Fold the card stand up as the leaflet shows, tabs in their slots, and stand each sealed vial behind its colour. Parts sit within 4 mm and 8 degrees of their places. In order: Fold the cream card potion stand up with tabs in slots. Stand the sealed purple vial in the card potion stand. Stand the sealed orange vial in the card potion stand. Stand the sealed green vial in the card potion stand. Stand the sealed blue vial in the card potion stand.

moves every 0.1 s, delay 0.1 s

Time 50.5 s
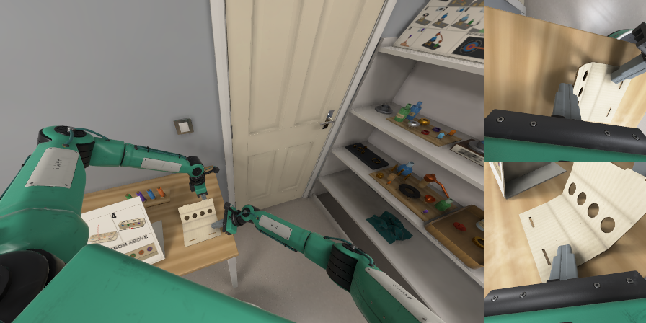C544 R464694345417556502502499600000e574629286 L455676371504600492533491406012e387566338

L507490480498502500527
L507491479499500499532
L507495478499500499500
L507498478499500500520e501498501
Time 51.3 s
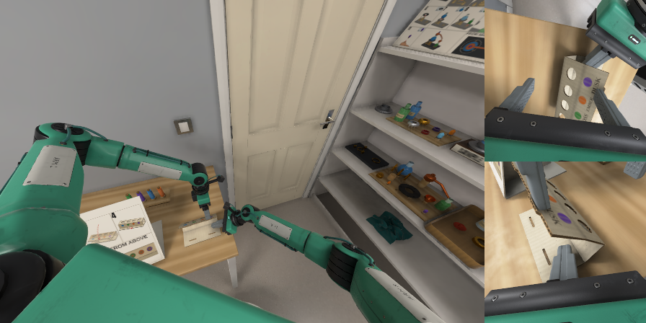C544 R464694346417556502502499600000e574629286 L460674354504599489531488406095e386566338

L506519480
L506520482
L504513489500501500500
L501505495
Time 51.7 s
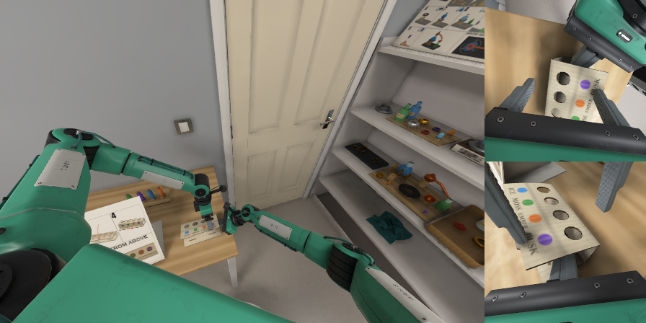C544 R464694346417556502503499600000e574629286 L463682347504599488532488406095e389570339

L500501499
hold
L500501499
L502506493498500500500
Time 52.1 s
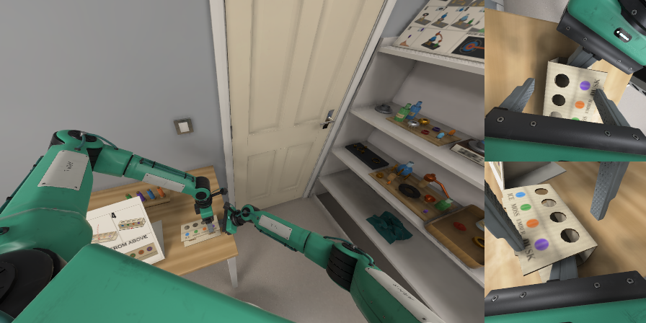C544 R464694346417556502503499600000e574629286 L463683347504599488531488406095e389571339

L504512486497500499492
L504513487499500500500
L503511492503500501491
L501510496505501502500
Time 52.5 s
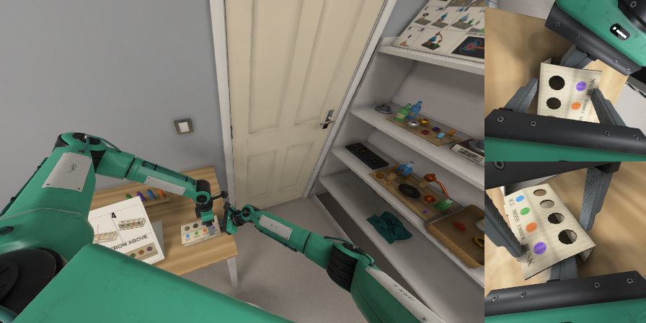C544 R464694346417555503503499600000e574630286 L464686343504599487531486406082e390573339

L501511497506501502486
L500510498506500502500
L500509499505500502486
L500508500504500502500
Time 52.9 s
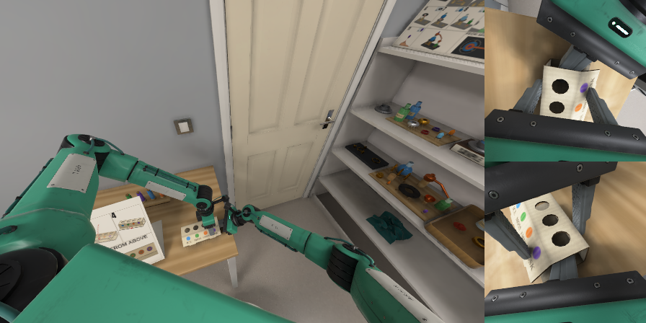C544 R464694346417555503502499600000e574630286 L464688343502600496532495405066e391575340

L500507499504501501500
L500506499
hold
L500505499500500500496
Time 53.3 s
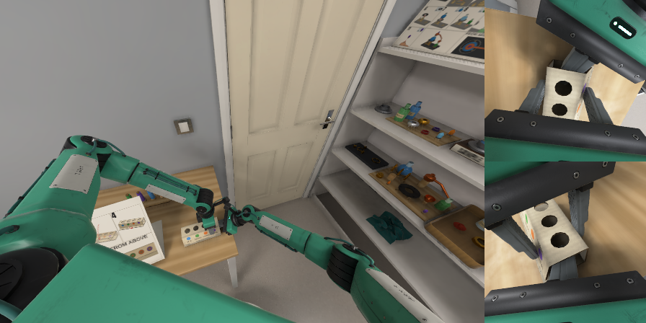C544 R464694346417555503502499600000e574630286 L464689344501600500531500405060e391576340

hold
hold
hold
R501510498499499502500 L499503498499499500490
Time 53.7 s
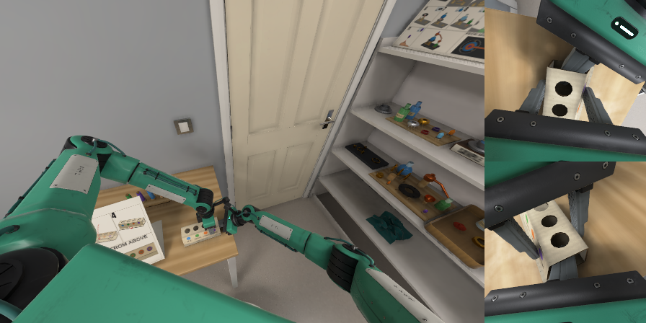C544 R464694346417555503503499600000e574630286 L464689344501600500531500405059e391576340

R501510498499499507500 L498502497
R501510497499499506500 L498502497498499500500
L498503497
L498503498
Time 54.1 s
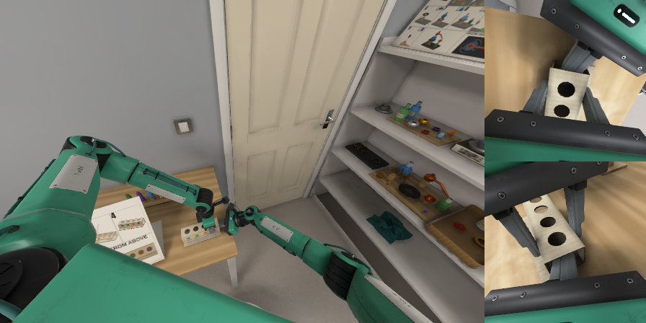C544 R464693345411546501501500600000e571634282 L464690344501600499532499405053e391576339

hold
L498503499
hold
L498503500
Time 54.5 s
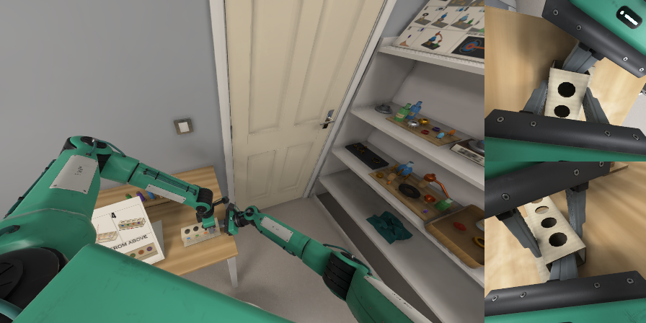C544 R464693346411546501501500600000e571634282 L464690344501600499533499406053e391576339

hold
L497502500
R503509498 L497502500500500501490
R503505498 L498503500501500501500
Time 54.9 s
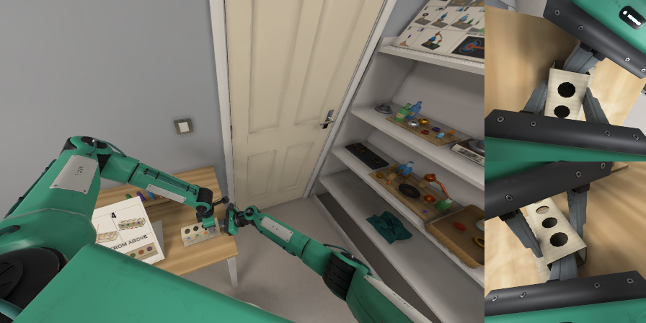C544 R464693346411546501501500600000e571634282 L463690344501600498533498406052e391576339

R505500498 L498504499502500501500
R509498499 L498505499503500501500
R517495501 L498506498
R532491502 L498507498503500502500
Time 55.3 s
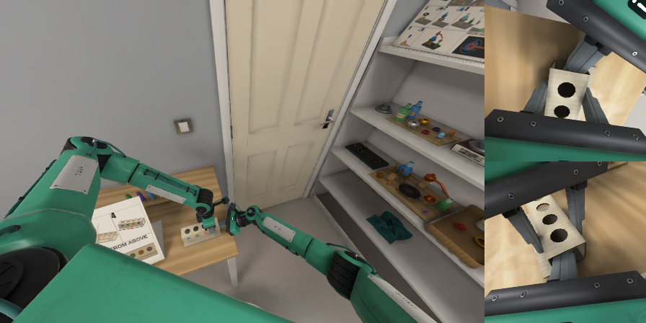C544 R468693345412548501501500600000e576633282 L464690343501600500533500405052e391576339

R542489503 L498508498
R531492502
hold
R499499499 L498507498
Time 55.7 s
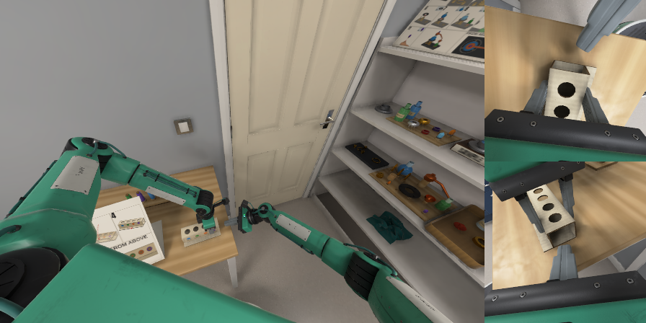C544 R479690346413548501501500600000e585631281 L463691344500600502533502405052e391577339

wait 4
R500500499
hold
hold
hold
R510486504500498496540 L498505498500500501518
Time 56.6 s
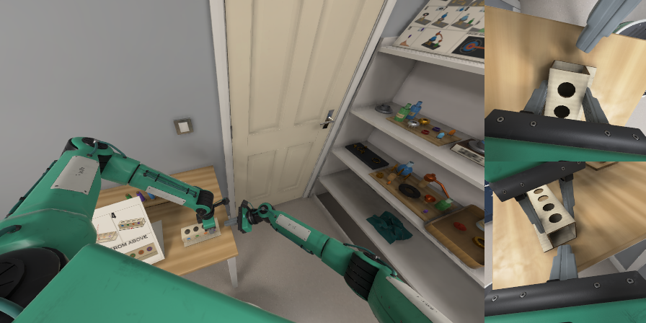C544 R479690346413548501501500600000e586631281 L464691344500600502533502406052e391577339

R521472509501496492540 L498502498499500500500
R527465513501494490540 L501495500
R526466511501494491540 L502486500499500500500
R526465511501494491529 L501474499
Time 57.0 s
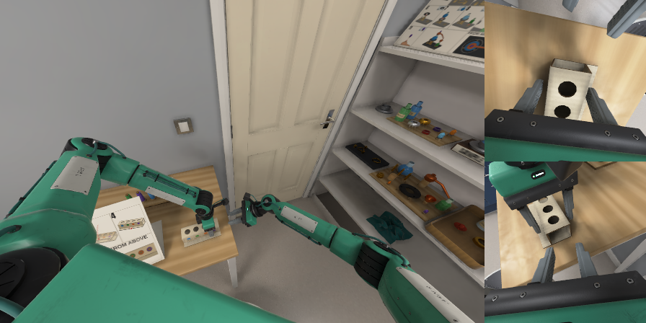C544 R487680350418558496495500600051e595619288 L463690343500600501533501405070e391576338

R526465511501494490500 L500463499500500500470
R526465511500494490500 L499455502e487474496
R524468510500494491500 L495456506500499500500
R516479506 L487468518500493500500
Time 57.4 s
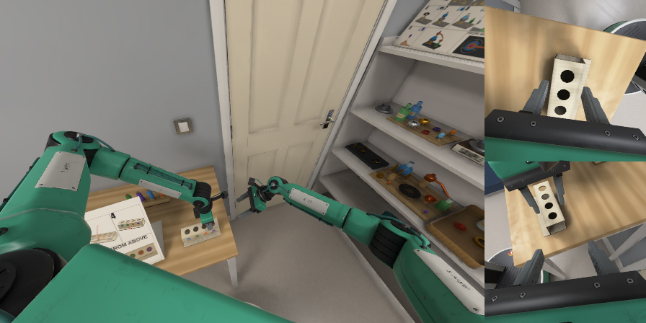C544 R498665355428568490487500599070e601606295 L463675344500600500533500405040e385566336

R506492501500498498500 L478482530500487500500
L472492538500483501500
L469495541500483501500
R501500499 L469496543500483500500e492494494
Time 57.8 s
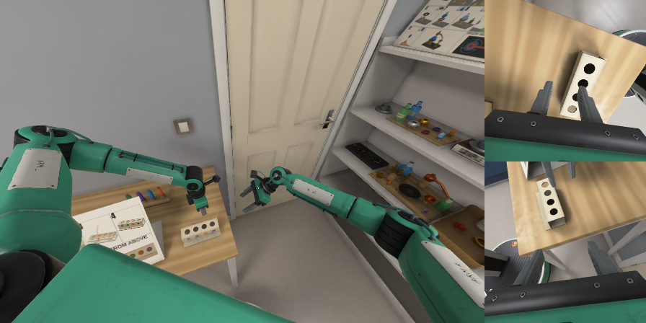C544 R500662356430571488484500599070e602604296 L453668357500600500550500413040e378563331

L470495543500483500500
L469495542500482500500
L468496540501483500500
L466497534501483501500
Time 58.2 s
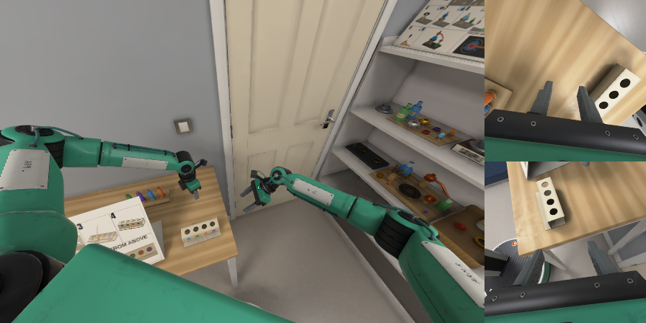C544 R500662356430571488484500599070e602604296 L440666376501600500570499429040e375562328

L464497529500483501500
L462498522500487500500e495499495
L459498516501491500500e493498494
Re499498502 L456498509
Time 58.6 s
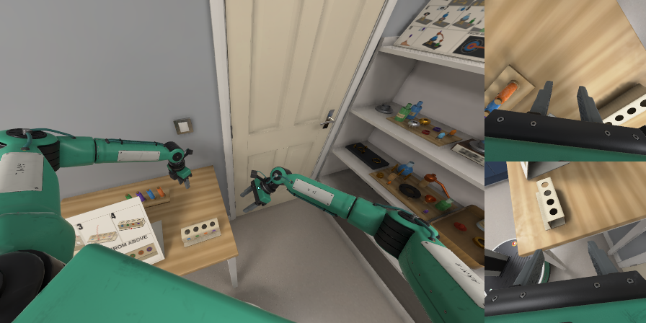C544 R500663356430571488484500599070e602604296 L424666387500600500584499445040e372562325

L453499502
L452500496
L449502490
L448500489
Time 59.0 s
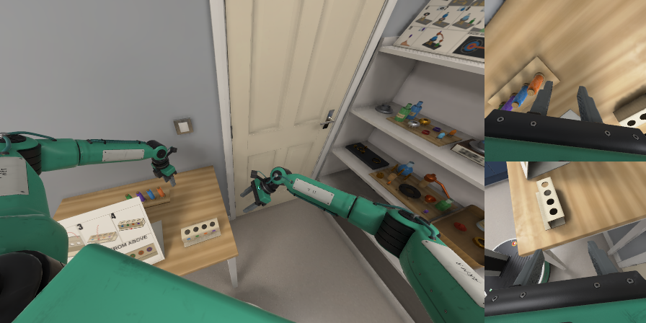C544 R500662356430571488484500599070e602603296 L404666388500600500585500447040e364561317

L448501488
L449502488
L449502488
R501499499 L456505489
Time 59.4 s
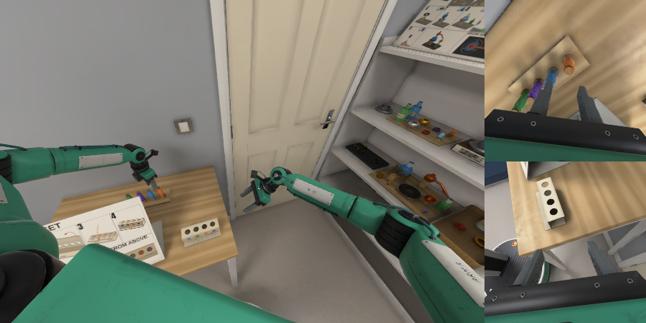C544 R501662356430571488484500599070e602603296 L382667384500600501585500447040e357562307

L465508490
L480506494
hold
hold
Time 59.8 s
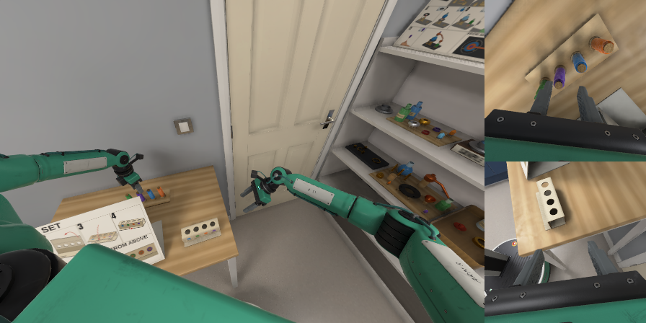C544 R501662356430571488484500599070e603603296 L370670382500600501585500447040e356563304

hold
hold
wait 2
R500498498
hold
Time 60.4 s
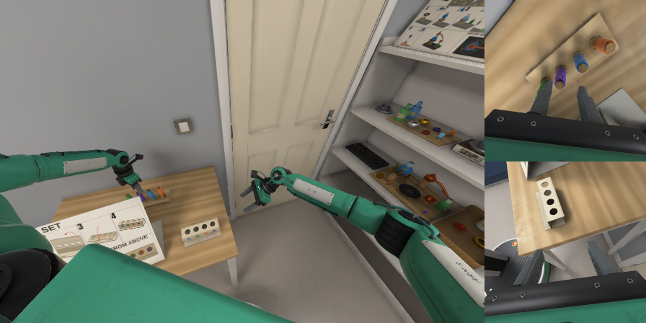C544 R501662356430571488484500599070e602603296 L370670382500600501585500447040e356562304

hold
hold
L495510499
L491522499
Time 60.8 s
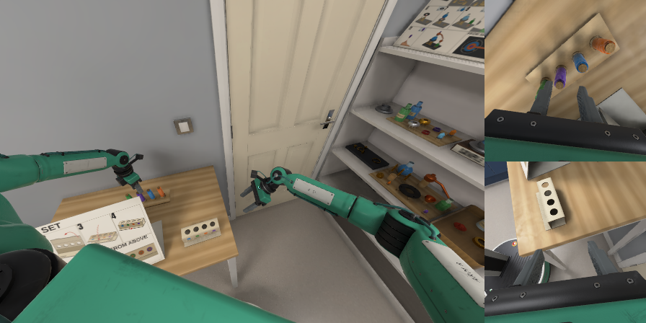C544 R501662356430571488484500599070e602603296 L369672382500600501585500447040e356563305

L493528498e512508519
L498524499e512507518
L500513500500500500500e508507511
hold
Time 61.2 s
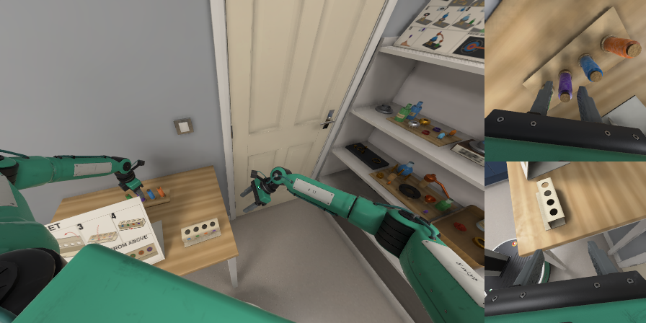C544 R501662356430571488484500599070e602603296 L367682382500600500585500447040e360566310

hold
L501498498500500500480
hold
hold
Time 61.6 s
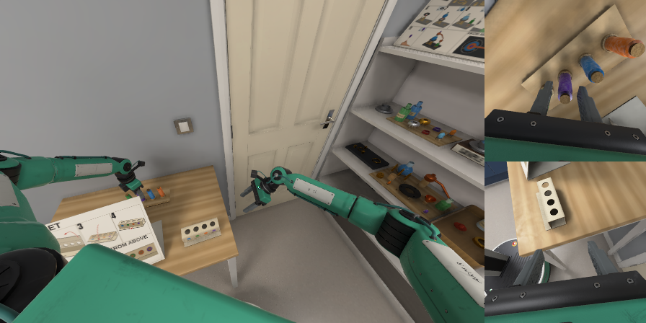C544 R501662356430571488484500599070e603603296 L367682382500600500585500447021e360566310

hold
L500496499501500500495
L500485499
L501472498
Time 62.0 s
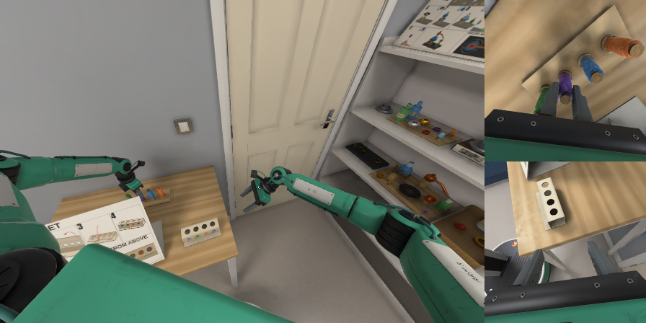C544 R501662356430571488484500599070e602603296 L367680382500600500585500447021e359565309

L501459498
L502454498
L508455500499499500500
L517463502
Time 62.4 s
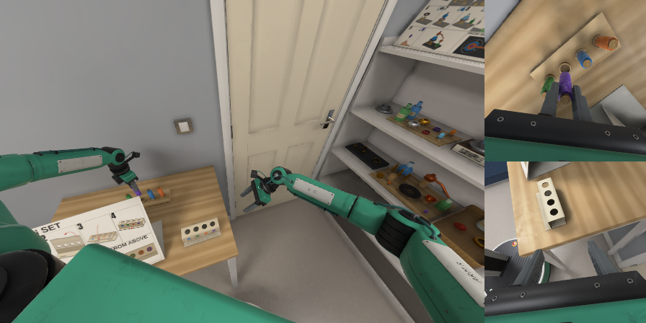C544 R501662356430571488484500599070e603603297 L368662382500600501585500447021e354561301

L532478506
L545491509e511497521
L553498510e516497528
L556499510
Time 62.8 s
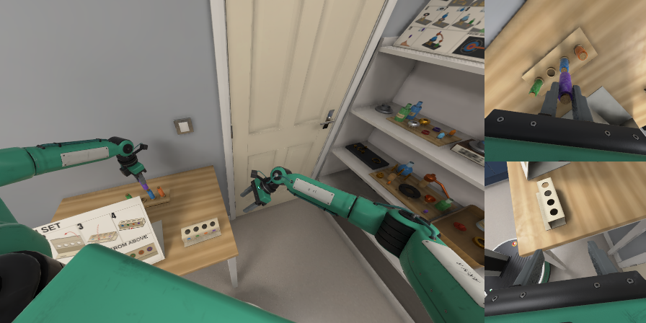C544 R501662356430571488484500599070e602603296 L385657385500600500585500448021e357559307

L555499509501500500500
L555499509
L554499507
L553500504e523500528
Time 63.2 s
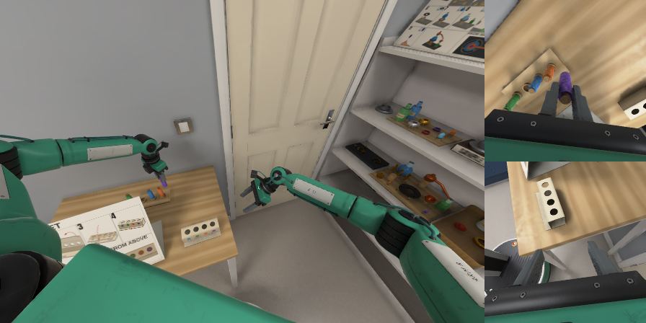C544 R501662356430571488484500599070e602603296 L408657389500600500585500448021e365560317

L551501498e522500525
L549501492e520500522
L544502484
L542502477
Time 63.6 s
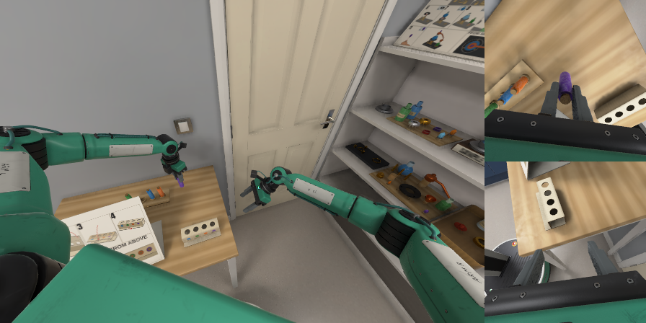C544 R500661356430571488484500599070e602603296 L428657387500600500585500448021e371558325

L540503469
L537505464
L536506460
L535506458e510501509
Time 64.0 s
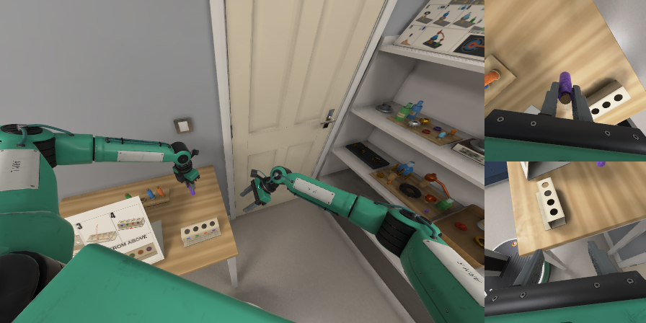C544 R500661356430571488484500599070e602603296 L444660373500600500585500448021e374560328

L535506456
L535506455
L534506455500499500500
L533506458
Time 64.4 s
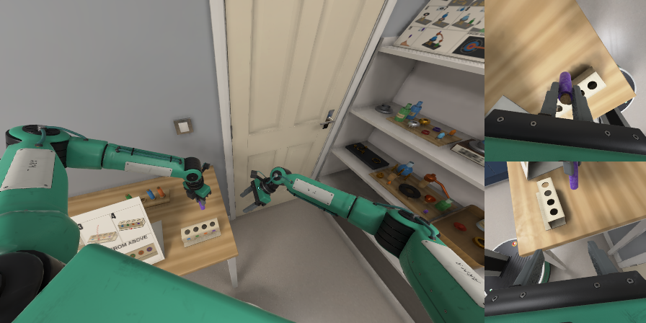C544 R500662356430571488484500599070e602603296 L458664354500600500585500448021e379563332

L527512465e520511514
L520516474e518512512
L510511486e511507507
hold
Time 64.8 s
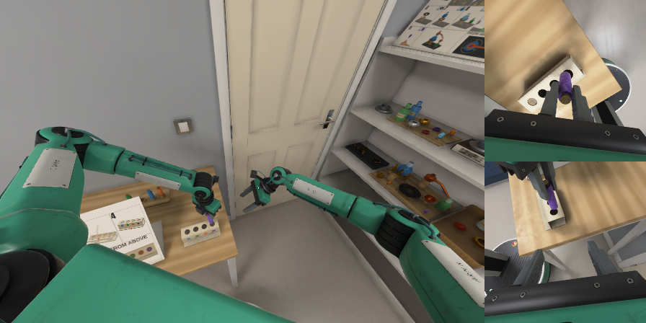C544 R500662356430571488484500599070e602603296 L466669343500600500586500448021e386567336

L500499499
hold
hold
hold
L502503499
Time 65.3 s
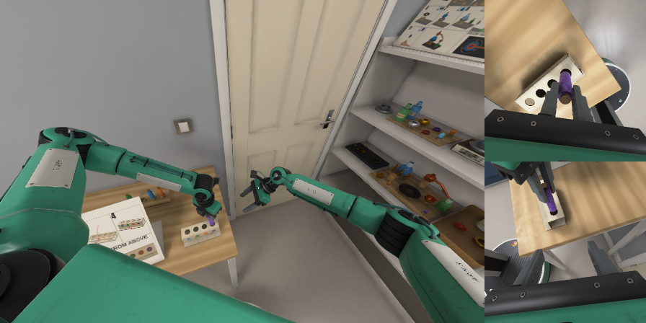C544 R500662356430571488484500599070e602603296 L466670344500600500586500448021e386567337

L502507499
L501511499
L501514499
L501519498
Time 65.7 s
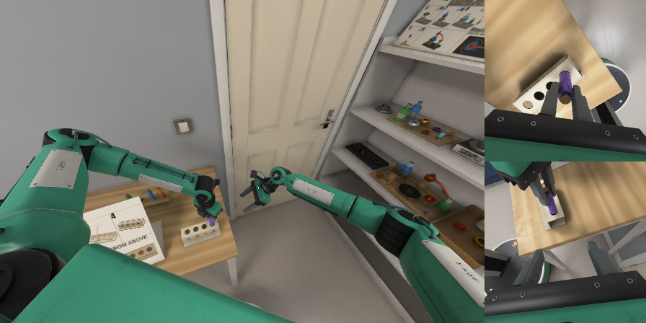C544 R500662356430571488484500599070e602603296 L466673344500600500586500448021e387570337

L501522498
L500520499
L500514499501500500519
L500507498
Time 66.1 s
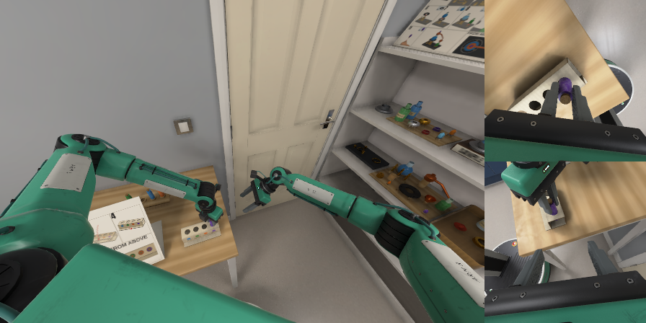C544 R500662356430571488484500599070e602603296 L466682344500600500586500448021e390575338

hold
hold
L501496499
L501476499e496487500
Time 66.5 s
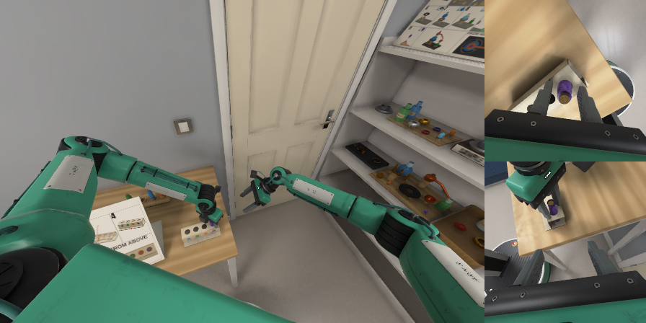C544 R500662356430571488484500599070e602603296 L466683344500600500586500448040e390575338

L499457501e490475498
L491458512500500500500
L481474523
L471486535
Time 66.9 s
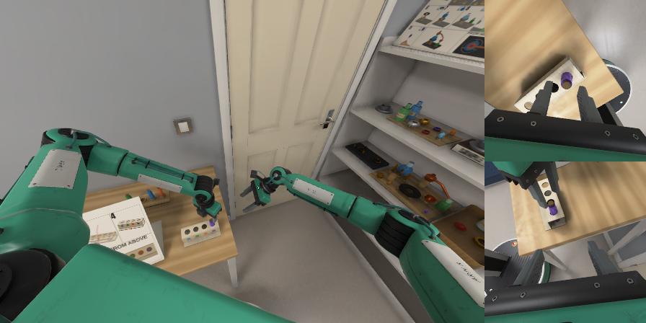C544 R500662356430571488484500599070e602603297 L464669347500600500586500448040e383566335

L466493541
L465496543
L466497543e492494494
L466496543e496494497
